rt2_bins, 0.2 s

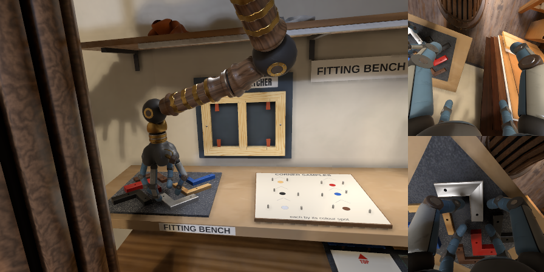R 468 32 49, 0 0 -100, -8 100 0, 76, tips 0 -48 179, 48 0 179, 0 48 179, -48 0 179. L 384 385 343, 0 0 -100, -95 32 0, 195, tips 0 110 179, 110 0 179, 0 -110 179, -110 0 179. Base. Camera -313 -398 465, 92 31 -25, 31 -95 -7

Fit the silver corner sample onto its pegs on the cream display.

0 126 129 122 130 129 135 168 128 132 128 124 128 128 128 124 128 132 128 128 128 128 128 128 128 128 0 128 128 128 128 128 128 128 128 128 128 128 128 128 128 128
